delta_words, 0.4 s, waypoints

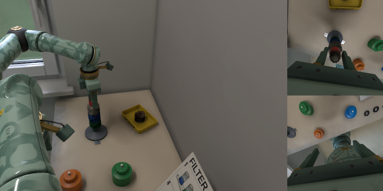R -223 485 339, 0 100 0, 8 0 -100, 110. L -176 601 734, 0 100 -1, 42 -1 -91, 45. Base. Camera 786, 3 61 79, 100 -5 0

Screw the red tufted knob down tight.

R right 0 L right 0 ccw 49 tipleft 1 B500500500
